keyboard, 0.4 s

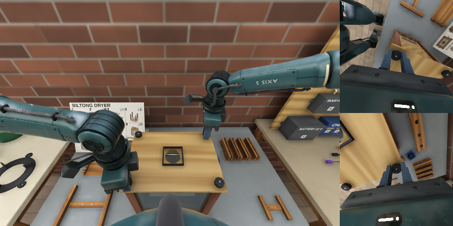R 139 391 346, 0 100 0, 18 0 98, 24. L -121 391 166, 0 100 0, -18 1 98, 24. Base. Head 0 40. Camera 710, 0 64 77, 100 0 0

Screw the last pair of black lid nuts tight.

R> r1 q18 z15 L> q18 z10
